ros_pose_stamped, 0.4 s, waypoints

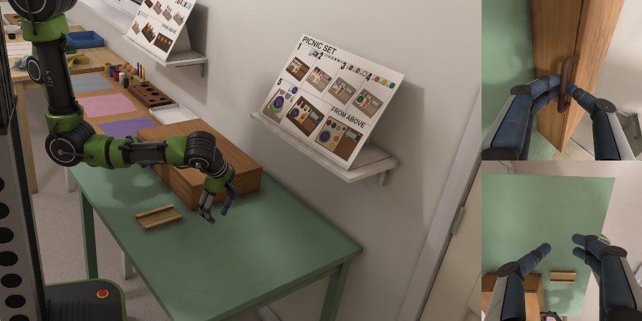R 484 -351 232, 0 0 -100, -90 -45 0, 32, tips 0 -25 145, 12 24 147, -12 24 146. L 374 194 104, 77 27 -57, 54 19 82, 1, tips 0 11 145, 12 -7 146, -12 -7 146. Base. Camera 193 -1399 1027, 27 83 -49, 96 -26 9
right_pose: {position: {x: 0.4838, y: -0.3507, z: 0.2315}, orientation: {x: -0.850, y: 0.527, z: 0.000, w: 0.001}}
right_gripper: {position: 0.0320}
right_thumb: {thumb_x: 0.0000, thumb_y: -0.0252, thumb_z: 0.1453}
right_index: {index_x: 0.0115, index_y: 0.0238, index_z: 0.1469}
right_middle: {middle_x: -0.0115, middle_y: 0.0240, middle_z: 0.1465}
left_pose: {position: {x: 0.3735, y: 0.1940, z: 0.1045}, orientation: {x: 0.512, y: 0.724, z: 0.375, w: 0.269}}
left_gripper: {position: 0.0014}
left_thumb: {thumb_x: 0.0000, thumb_y: 0.0113, thumb_z: 0.1455}
left_index: {index_x: 0.0115, index_y: -0.0073, index_z: 0.1456}
left_middle: {middle_x: -0.0115, middle_y: -0.0072, middle_z: 0.1460}
base: {forward: 0.0000, left: 0.0000, turn_left: 0.000}

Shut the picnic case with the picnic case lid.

right_pose: {position: {x: 0.4837, y: -0.3511, z: 0.2316}, orientation: {x: -0.850, y: 0.527, z: 0.000, w: 0.001}}
right_gripper: {position: 0.0329}
right_thumb: {thumb_x: 0.0000, thumb_y: -0.0263, thumb_z: 0.1452}
right_index: {index_x: 0.0115, index_y: 0.0242, index_z: 0.1469}
right_middle: {middle_x: -0.0115, middle_y: 0.0242, middle_z: 0.1464}
left_pose: {position: {x: 0.3730, y: 0.1941, z: 0.1005}, orientation: {x: 0.513, y: 0.724, z: 0.375, w: 0.268}}
left_gripper: {position: 0.0000}
left_thumb: {thumb_x: 0.0000, thumb_y: 0.0050, thumb_z: 0.1424}
left_index: {index_x: 0.0115, index_y: -0.0022, index_z: 0.1442}
left_middle: {middle_x: -0.0115, middle_y: -0.0017, middle_z: 0.1441}
base: {forward: -0.0001, left: 0.0002, turn_left: 0.000}
